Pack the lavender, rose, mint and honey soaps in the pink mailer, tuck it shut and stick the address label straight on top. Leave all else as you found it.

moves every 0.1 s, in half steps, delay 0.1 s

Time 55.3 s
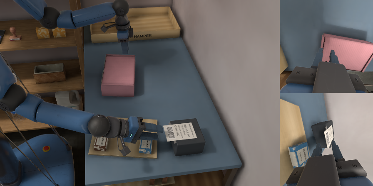C544 R521707407593534514534406506036e390671416 L485701529507600500499500400026e402654526

hold
L499498499
hold
R514498503
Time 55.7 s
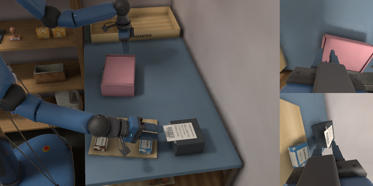C544 R521707407593534514534406506036e390671416 L486701530507600500501500400026e403654526

R531498507
R538500509
R532500506500500500464
R520500504
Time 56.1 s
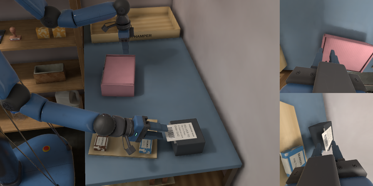C544 R527707408593534514534406506036e396670415 L485701530507600500501500400026e402654526

R508498503
R501498501
R500498500
hold
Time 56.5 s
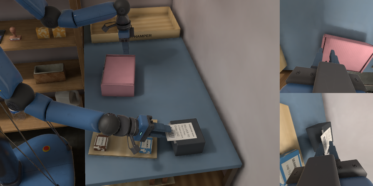C544 R530707409593534514534406506013e399669415 L486701530507600500501500400026e402654526

hold
hold
hold
R500478500
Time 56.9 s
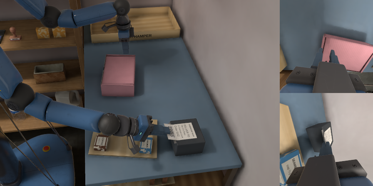C544 R530707409593534514534406505000e399669415 L486701530507600500501500400026e402654526

R497452500500502500500
R488432505
R478422515499502499500
R466430540499504499500
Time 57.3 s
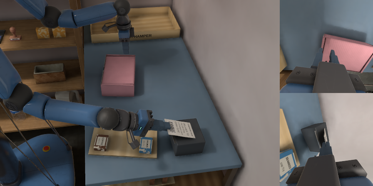C544 R529698409593534514534406505000e396670416 L486701530507600500501500400026e402654526

R456446568500506500500
R453462584501506499500
R451476589
R450486590
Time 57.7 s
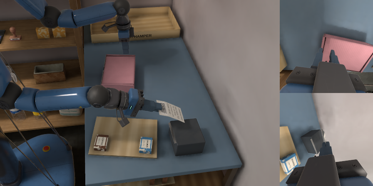C544 R520685423594534510534406504000e385672419 L485701530507600500501500400026e402654526

R448492591500500500500
R447494590
R447496590500500500500
R448498591499502499500
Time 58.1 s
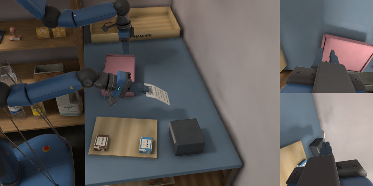C544 R508683443594534509534406504000e376672420 L486701530507600500501500400026e402654526

R448498591
R450498590500502497500
R448500588502504496500
R448504588502504493500
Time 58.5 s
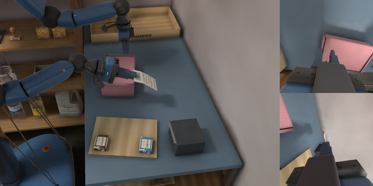C544 R497683464594533507532406504000e373672419 L485701530507600500501500400026e402654526

R448506588503504492500
R448508588503506492500
R448512588503506492500
R447520584503506492500
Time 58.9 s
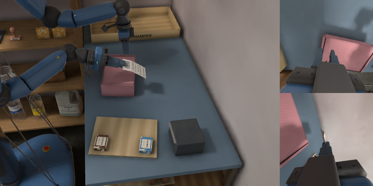C544 R485684483596527504527404501000e376672421 L485701530507600500501500400026e402654526

R446528580503506492500
R446542571500504494500
R451554559497504497500
R466560534
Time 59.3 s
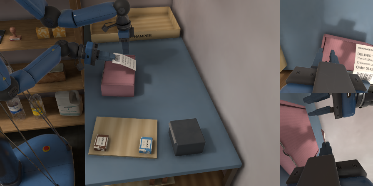C544 R473691501598521500521402499000e380671430 L486701530507600500501500400026e402654526

R483560511
R490550498
R493534498
R497518500
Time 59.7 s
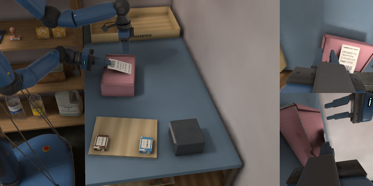C544 R467703506598520498520402500000e381671435 L486701530507600500501500400026e402654526

R499506501
hold
hold
L503504470500502500500
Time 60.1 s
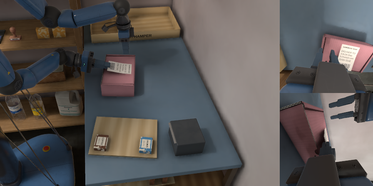C544 R467706506598520498520402500000e381671436 L486701530507600500501500400026e402654526

L507508439
L509510418501502499500
L509514407501504499500
L508524420
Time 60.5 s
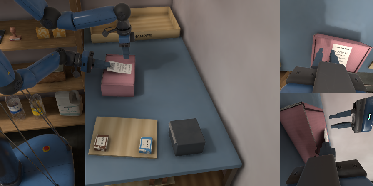C544 R467706506598520498520402500000e381671436 L487702518507600500500500400026e403653522

L505530444
R500500500 L501528472
R500500500500500500510 L499524493
L499514501
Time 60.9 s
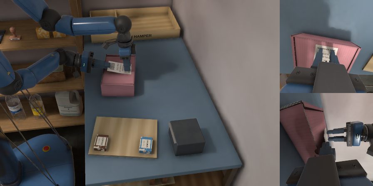C544 R467706506598521498521402499000e381671436 L488708505507600500498501400026e405652516

R499498501
hold
hold
hold
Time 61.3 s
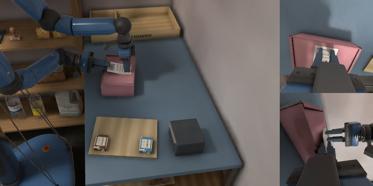C544 R467705506598520498520402499010e381671436 L488709505507600500498500400026e405652516

hold
hold
R501498499
hold
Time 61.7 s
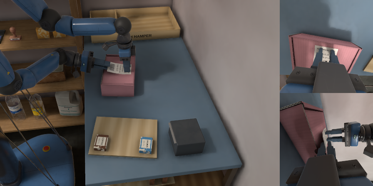C544 R467705506598520498520402499010e381671436 L488709505507600500498500400026e404652516

R499500499
R484498485
R464498470500498503540
R450498454502490509540
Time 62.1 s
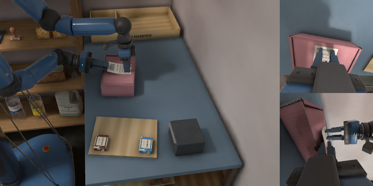C544 R464705503598521498521402500010e380671434 L488709505507600500498500400026e404652516

R443496441506484516540 L499504501
R443494433506480521540 L487492501
R449492430506480521540 L474482502
R460490442506484516530 L462486503
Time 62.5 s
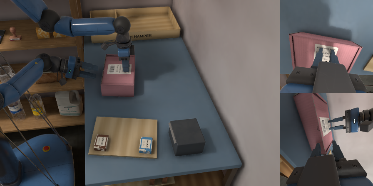C544 R452704490593534512534406499047e372672412 L486708505507600500498500400026e403653516

R472492461504490510500 L453500502
R487496482501496504500 L466516501
L487522501
R501500501500500500500 L499514501
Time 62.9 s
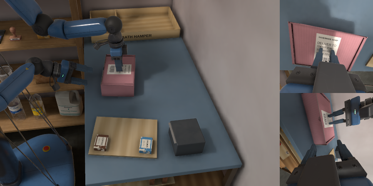C544 R446703483590540519540409499070e366669397 L478709505507600500498500400026e396658517

L500504500
L490492501
L474480502
L460486501
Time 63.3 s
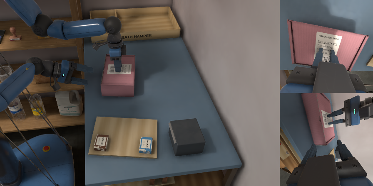C544 R447703483590540519541409499070e366669397 L477709505507600500498500400026e394659517

L452502501
L466514501
L487520501
L500516500
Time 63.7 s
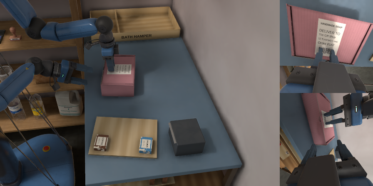C544 R446703483590540519540409499070e366669397 L469709506508600500498500400026e387663518

hold
hold
hold
hold
L500482500499500499540
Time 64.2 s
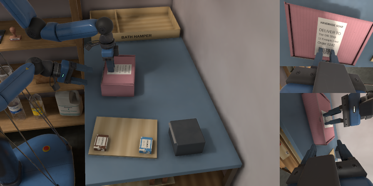C544 R446703483590540519540409499070e366669397 L469710506507600500498500400026e386663518

L500458506499500499540
L495444527500500497540
L488442549502500493538
L483452567500500489500
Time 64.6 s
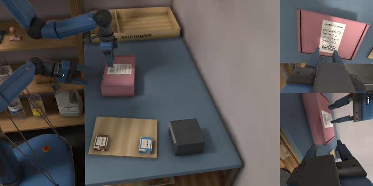C544 R447703483590540519541409499070e366669397 L468701510509600500498500400053e386663519

L481462577500500489500
L481468580499500490500
L483472573499500490500
L488478555500500492500
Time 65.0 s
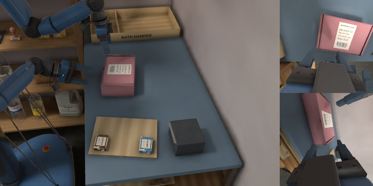C544 R446703483590540519540409499070e366669397 L464692527518598499498499400069e381666524

L493484537500500494500
L496492517
L498498504
hold
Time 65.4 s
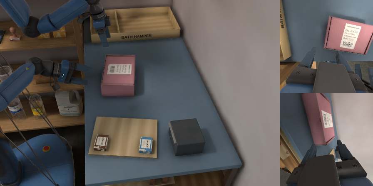C544 R446703483590540519540409499070e366669397 L462690533522598499498499400069e378667527

hold
hold
hold
hold
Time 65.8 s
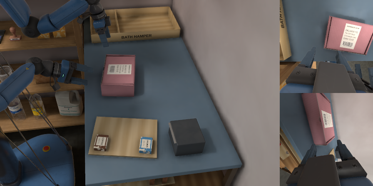C544 R446703483590540519540409499070e366669397 L462690533521598499498499400069e378667527

hold
hold
hold
hold
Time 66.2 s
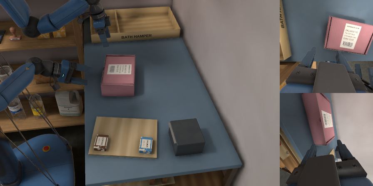C544 R446703483590540519540409499070e366669397 L462690533521598499498499400069e378667527

done
